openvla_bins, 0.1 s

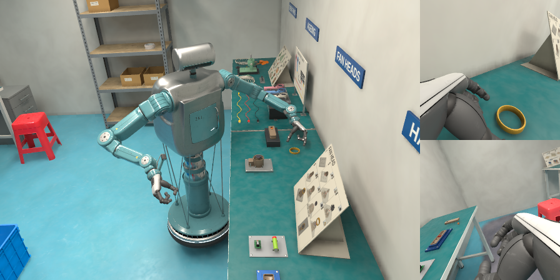R -151 253 1385, 84 54 -5, -36 49 -79, 17, tips 17 24 106, 17 69 107, 7 44 74. L 518 13 1929, -38 90 -22, -83 -23 51, 60, tips 15 4 124, 15 -97 125, 7 -44 74. Base. Camera 1045, -7 -86 -50

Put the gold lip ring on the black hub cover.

128 128 128 128 128 128 45 128 128 128 128 128 128 128 128 128 126 134 122 128 128 128 139 128 126 128 128 130 128 128 128 128 128 128 128
